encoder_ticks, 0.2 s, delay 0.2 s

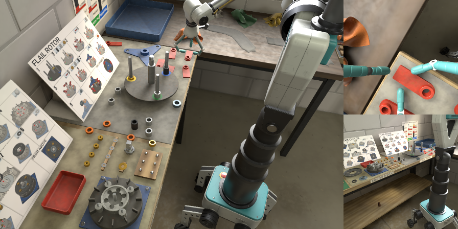R joints 94 69 -123 112 68 -68 -52, 493 -456 795, 3 -19 -98, -21 96 -19, 48, tips 0 -30 168, 26 15 168, -27 15 168. Torso joints 372. Base. Camera 110 739 1624, 25 -64 -73, -91 -41 5
3118,2834,647,3322,2824,1273,1455,48,0,-30,168,26,15,168,-27,15,168,372,0,0,2048

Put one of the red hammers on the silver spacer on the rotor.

3104,2835,645,3319,2809,1291,1461,48,0,-30,167,26,15,167,-26,15,167,372,0,0,2048
